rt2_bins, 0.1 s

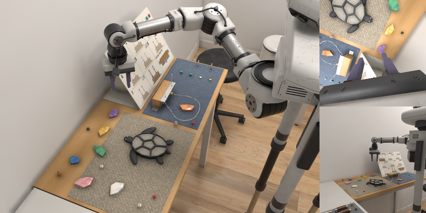R 766 -60 200, -1 0 -100, 86 51 -1, 48. Base. Camera 351 832 1040, 20 -69 -70, -96 -28 0

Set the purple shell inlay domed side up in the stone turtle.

0 138 125 105 128 128 101 145 128 128 128
